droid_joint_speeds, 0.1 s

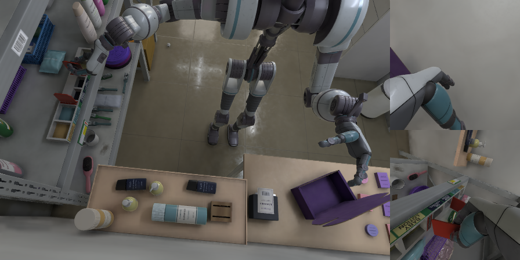R joints -40 29 72 132 26 -59 -55, 177 -843 227, -5 -96 -29, 98 1 -22, 0, tips 22 49 153, 30 67 154, 7 67 154. L joints 14 18 -4 143 13 -51 108, 571 136 377, 61 -78 15, -79 -61 4, 119, tips 21 13 152, 30 -130 154, 6 -130 154. Torso joints 569. Base. Camera 760 -348 1045, -37 4 -93, -5 100 6

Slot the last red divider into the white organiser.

[0.01, -0.04, -0.05, -0.02, -0.05, 0.06, 0.00, 1.00, 0.000, 0.000, 0.000, 0.000, 0.000, 0.000, 0.000, 0.000, 0.000, 0.00, 0.00, 0.00, 0.00, 0.00, 0.00, 0.00, 0.00, 0.000, 0.000, 0.000, 0.000, 0.000, 0.000, 0.000, 0.000, 0.000, 0.000, 0.000, 0.000, 0.00]
